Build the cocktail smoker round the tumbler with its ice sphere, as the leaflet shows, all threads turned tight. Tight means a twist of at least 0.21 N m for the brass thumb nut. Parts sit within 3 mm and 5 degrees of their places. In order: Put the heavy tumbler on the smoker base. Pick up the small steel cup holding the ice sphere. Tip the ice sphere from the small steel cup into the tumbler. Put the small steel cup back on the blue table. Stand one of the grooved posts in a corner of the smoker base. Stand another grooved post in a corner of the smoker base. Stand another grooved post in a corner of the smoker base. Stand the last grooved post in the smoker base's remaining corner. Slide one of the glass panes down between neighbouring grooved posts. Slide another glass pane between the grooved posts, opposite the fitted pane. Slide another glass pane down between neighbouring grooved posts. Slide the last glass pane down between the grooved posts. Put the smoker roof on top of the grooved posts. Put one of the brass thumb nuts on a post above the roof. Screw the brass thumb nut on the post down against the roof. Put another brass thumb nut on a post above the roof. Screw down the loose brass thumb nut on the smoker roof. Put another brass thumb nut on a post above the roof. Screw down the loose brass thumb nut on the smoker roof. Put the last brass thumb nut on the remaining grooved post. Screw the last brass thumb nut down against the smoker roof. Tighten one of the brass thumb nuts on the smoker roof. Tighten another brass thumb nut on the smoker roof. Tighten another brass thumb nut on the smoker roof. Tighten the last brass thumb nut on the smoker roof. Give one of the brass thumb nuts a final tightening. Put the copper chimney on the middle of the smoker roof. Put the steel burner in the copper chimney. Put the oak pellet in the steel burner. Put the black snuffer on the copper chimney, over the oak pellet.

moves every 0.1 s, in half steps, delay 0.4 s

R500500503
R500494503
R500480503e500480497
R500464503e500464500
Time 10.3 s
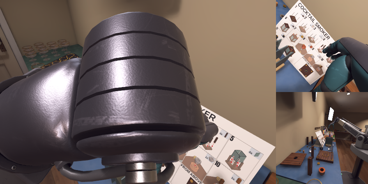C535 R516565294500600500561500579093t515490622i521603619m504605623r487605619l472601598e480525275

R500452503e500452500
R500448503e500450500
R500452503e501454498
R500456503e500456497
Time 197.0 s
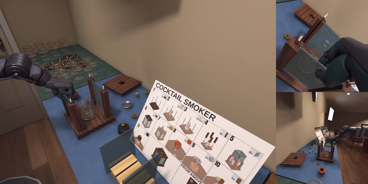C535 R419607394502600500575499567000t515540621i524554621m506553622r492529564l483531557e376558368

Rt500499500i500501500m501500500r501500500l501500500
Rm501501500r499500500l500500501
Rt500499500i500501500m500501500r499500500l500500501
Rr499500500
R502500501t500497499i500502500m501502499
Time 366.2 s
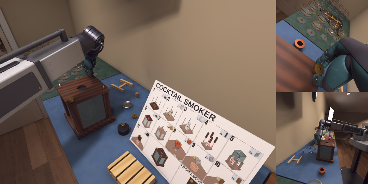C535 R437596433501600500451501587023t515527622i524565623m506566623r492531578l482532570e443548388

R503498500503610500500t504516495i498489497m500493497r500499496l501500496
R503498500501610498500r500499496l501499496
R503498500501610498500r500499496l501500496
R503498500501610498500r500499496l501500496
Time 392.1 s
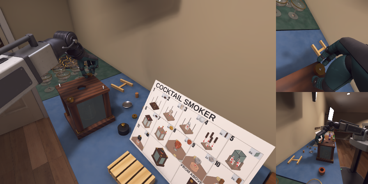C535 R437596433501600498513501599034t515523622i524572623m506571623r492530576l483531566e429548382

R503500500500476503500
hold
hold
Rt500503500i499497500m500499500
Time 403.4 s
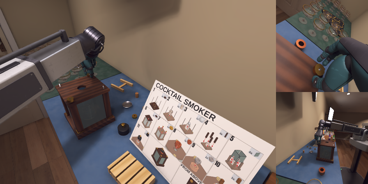C535 R437597433500600500439500579034t515523622i524572623m506572623r492532578l482532570e445548391

R503500500t500499500m500496500
Rm500496500
R503500500500504500500t500505499i499497500m500499500
R503500500500524500500t501512497i499495499m500498499r500499496l501499497
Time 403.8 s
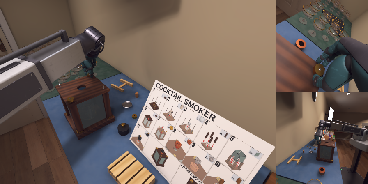C535 R437597433500600500439500579026t515526622i524566623m506568623r492532578l482532570e445548391

R503500500500544500500t501509498i499496499m500499499l502499496
R503500500500552500500t501509498i499494499m500497499r500499496
R502500501500554500500t502509498m500496499r500499496l502499496
R502500501502554501500t502511497i499493498r500499496l501499496
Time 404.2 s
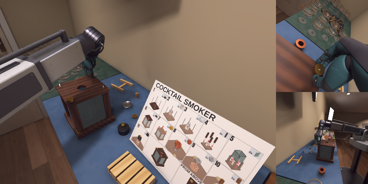C535 R437597433500600500445500583023t515527622i524564623m506565623r492531578l482532570e444548389

R503500500503554500500t504513496i499492498m500495498r500499496
R503500500501554498500t504514496r500499496l501499496
R503498500500554500500t505514496r500499496l501500496
R503498500500556500500t505515495i498492498m499494498r500499496
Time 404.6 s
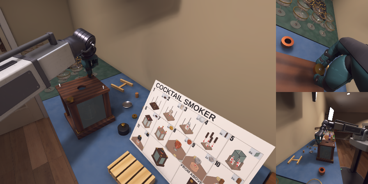C535 R437597433500600500482500598021t513528622i524563623m506564622r492530573l483531564e435549384

R503500500500556500500r500499496
R503498500500554500500t506516495i497490498r500499496l500500498
R503498500500552500500t506517494m500493497r500500496
R503498500500542500500l500501499
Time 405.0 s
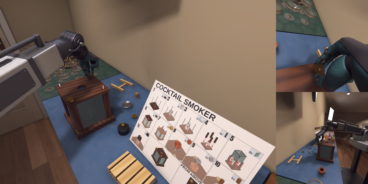C535 R437597433500600500523500597020t513529621i525563623m506564622r492529569l484530560e426549381

R503498500500528500500t507516495
R503500500500520500500i498492498m500494498r499500497l500501500
R503500500500518500500t507515495
R503498500500518500500t507514496i498493498m500495498
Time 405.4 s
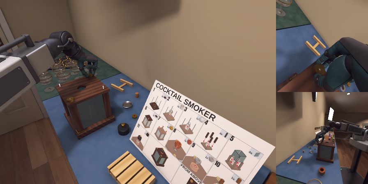C535 R437597433500600500556500583020t513529621i524563623m506564622r492528565l483530557e418549383

R503500500500494500500t508514496
hold
hold
hold
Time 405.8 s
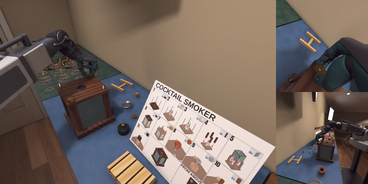C535 R437597433500600500567500574020t513529621i524563623m506565622r492528564l483531556e415549385

hold
Rt503507498i499496499m500497499r500500499
Rt499500500i501500500m500499500r500500501l501500500
Rt500499500i500501500m500501500r500500499l500500499
Rm500501500r500500499l499500500
Rt501499500i499501500m500501500r500500499l500500501
Rt501499500i499501500m500501500l500500501
Rt501495500i500505500m500505500r500500501l501500501
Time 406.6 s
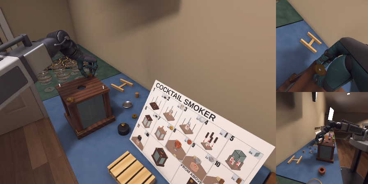C535 R437597433500600500562500578023t513527622i525564623m506565622r492528564l483531556e416549384

Rt501492500i500512499m500509500r500500505l500500502
Rt501492500i500512499m500510500r500501509l500500507
Rt500496500i500507500m500506501r500501507l500501510
Rr499502508l500500510
Rr499502506l500501508
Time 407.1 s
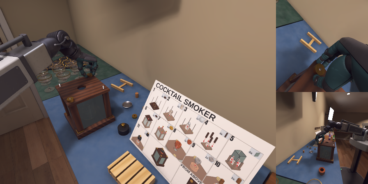C535 R437597433500600500562500578029t514524622i524568623m506569622r492528564l482531556e416549384

Rl500500504
Rr500501502l500501502
Rl500501502
hold
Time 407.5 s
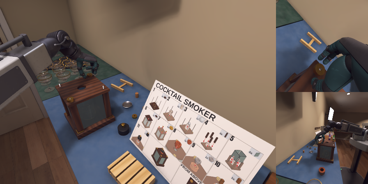C535 R437597433500600500563500578043t515519622i524577623m506576623r492530575l482531566e416549384

hold
R503478500t500499500m500501500
R508460499
R538466496500504500500
R569486495500506500500
R592504492500508500500
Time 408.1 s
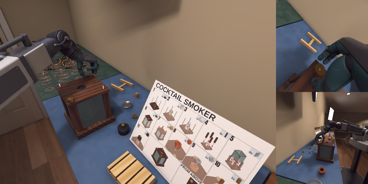C535 R437596433500600500563500578043t515519622i524577623m506576623r491531578l482532570e416548384

R602516492500510500500
R604522491500512500500
R604522491500512500500
R604520491500510500500
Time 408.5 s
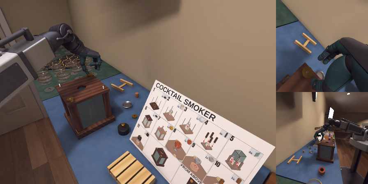C535 R447591432500600500565500576044t515518622i524577623m506577623r491531578l482532570e426544385

R606520493501510498500
R602522492500512497500
R604522491498512499500
R603520490500510500500
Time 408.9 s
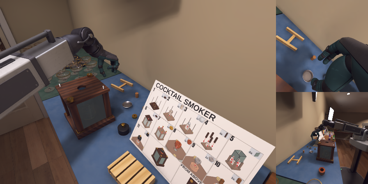C535 R469595430499600500571501571044t515518622i524577623m506577623r491531578l482532570e444548386

R603520490501510498500
R602522492501512498500
R602526492500512500500
R596538493498510499500
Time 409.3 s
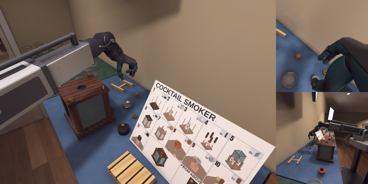C535 R491600428499600500576501565044t515518622i524577623m506577623r491531578l482532570e462551387

R588550494500508497500
R572566494501508498500
R559582495501506498500
R538588496501504498500
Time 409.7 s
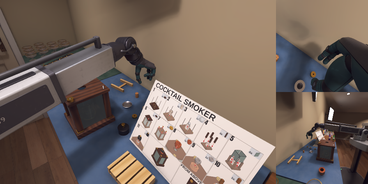C535 R514605426499600500581501558044t515518622i524577623m506577623r491531578l482532570e480557388

R520584500
R507570500
R503552500
R501526498
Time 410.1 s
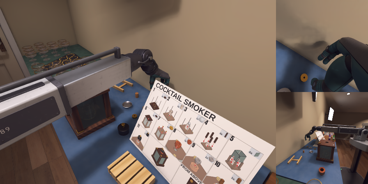C535 R528621425499600500584500554044t515518622i524577623m506577623r491531578l482532570e491571388

R500508500
R500500500
hold
hold
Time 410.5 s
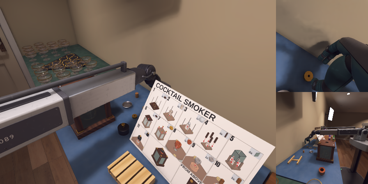C535 R530635425500600500584500554044t515518622i524577623m506577623r491531578l482532570e491581389

hold
hold
R500498500
hold
R500500500
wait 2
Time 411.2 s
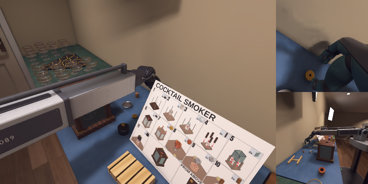C535 R530635425500600500584500554044t515518622i524577623m506577623r491531578l482532570e491581389

R498516499
R498534496
R500544497
R500546497
R501538498
R501530498
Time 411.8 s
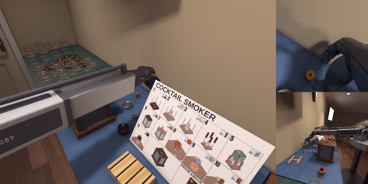C535 R529637425500600500584500554044t515518622i524577623m506577623r491531578l482532570e491584388

hold
R500504500
hold
hold
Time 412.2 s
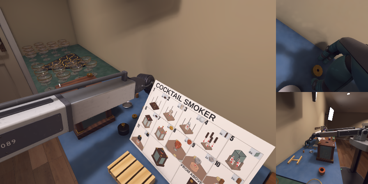C535 R529646424500600500584500554044t515518622i524577623m506577623r491531578l482532570e491591388

Rt500502500i500497500m500497500
Rt500505500i500494500m500494500
Ri500494500
Rt500505500i500493500m500494500
Rt500504500i500493500m500494500
Rt500504500i500493500m500494500
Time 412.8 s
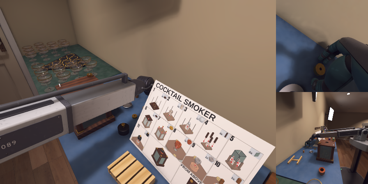C535 R529648424500600500584500554042t515519622i524575623m506576623r491531578l482532570e491592388

Rt500504500i500493499m500494499
Rt500504500i500493499m500494499
Rt500505500m500494500
Rt500502499i499501500m500499500
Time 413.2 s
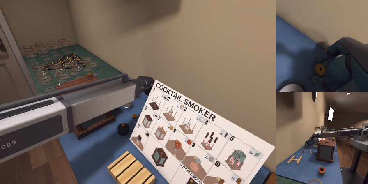C535 R529648424500600500584500554028t515524622i524567623m506568623r491531578l482532570e491592388

Rt502513496i499497499m500496498r500500498l501500499
Rt503522492i498491498m500491495r500499496l501499496
R501496498t503527489i498486496m499486493l502499496
R500480500r500499496l502499496
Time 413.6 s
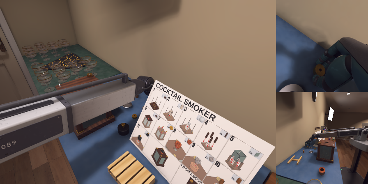C535 R529647424500600500584500554022t515526623i524562623m506563624r491531578l482532570e491592388

R496460502i497485496m499485494r500499496l502500496
R474448508500492500500m500486494r500499496l501499496
R451446515500484500500t502525490r500499496l501499496
R431448521499478502500t502526490i498486496r500499496l500499496
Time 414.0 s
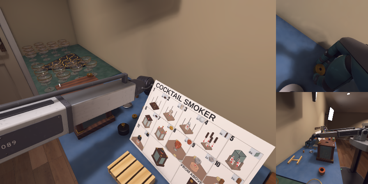C535 R529647424500600500584500554019t515529621i524562623m506563623r492530575l483531567e491590388

R420452522499474502500
R416452524500474500500r500499496l500500498
R416454524500474500500i498487496r500499496l500501498
R415454526499472502500
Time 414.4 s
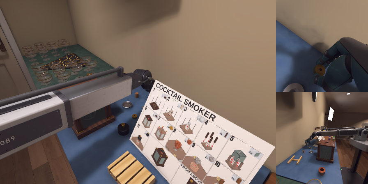C535 R522636427500600500580500560019t515528622i523561623m506563622r492529571l484530562e484581388

R416452524500472503500t504527489r500500496
R416452524502474501500
R418454526500474500500
R421458525499474502500
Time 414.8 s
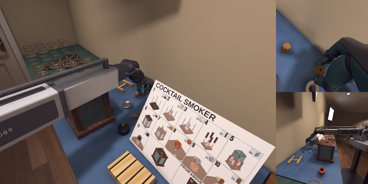C535 R503626432500600500567500575019t514528622i523561623m506563623r492528567l483530558e471572389

R429460521500476503500
R444468515500482503500
R458474513502486501500
R480486507
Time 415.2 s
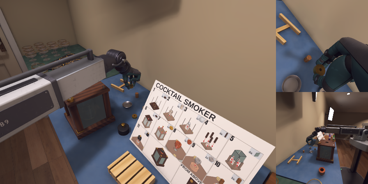C535 R485615437501600499550500586019t515528622i524561623m506563623r492528565l483531557e459563391

hold
hold
hold
hold
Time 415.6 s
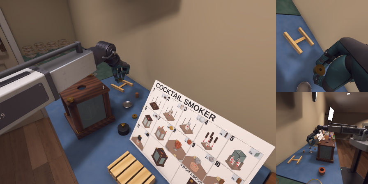C535 R473609441500600500539500592019t515528622i524561623m506563623r492528565l483531557e453559392

hold
R503500500
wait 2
B498498500
B492490500
B485480500
B477471500
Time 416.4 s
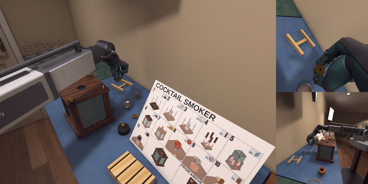C535 R473609441500600500539500592019t515528622i524561623m506563623r492528565l483531557e453559392

B471464500
B468460500
B467457500
B467458500
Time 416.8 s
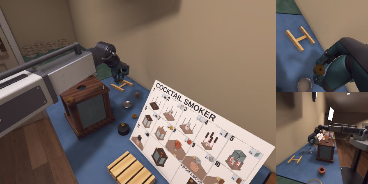C535 R475609432500600500539500592019t515528622i524561623m506563623r492528565l483531557e456559382

B470462500
B475469500
R500502503 B482477500
B490487500
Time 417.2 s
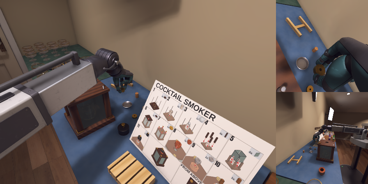C535 R481609409500600500539500592019t515528622i524561623m506563623r492528565l483531557e461559360

hold
hold
hold
hold
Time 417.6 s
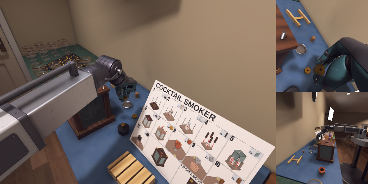C535 R484609395500600501539500592019t515528622i524561623m506563623r492528565l483531557e464559347

hold
hold
R503500500
hold
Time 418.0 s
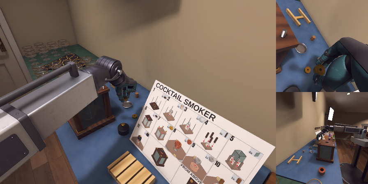C535 R484609396500600500539500592019t515528622i524561623m506563623r492528565l483531557e464559347

hold
R501478498
R497458500500498500500
R482442507500494500500
R464438511500488500500
R441440515500480500500
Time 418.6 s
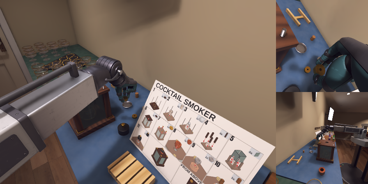C535 R484607396500600500539500592019t515528622i524561623m506563623r492528565l483531557e464557347

R424450520500476500500
R423460522500476500500
R434468520499478502500t502526490r500501497l501500500
R454490515499484502500
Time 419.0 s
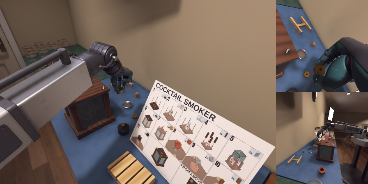C535 R476594398500600500530500595019t515528622i524561623m506563623r492528565l483531557e459547348

R474510508500492500500
R490512503502496501500
hold
hold
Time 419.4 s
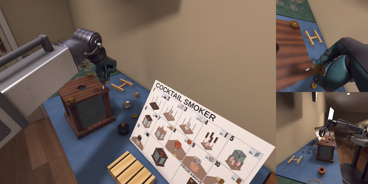C535 R461588403501600500515500599019t514528622i524561623m506563623r492529564l483531557e451541352

R504502498
R503506500
R503508502
R503510502
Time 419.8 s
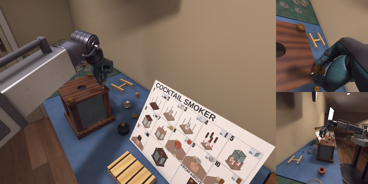C535 R460590403500600500513500599019t514528622i524561623m506563623r492529564l483531556e450543352

R502510501
R500508500
R503508500
R503508500
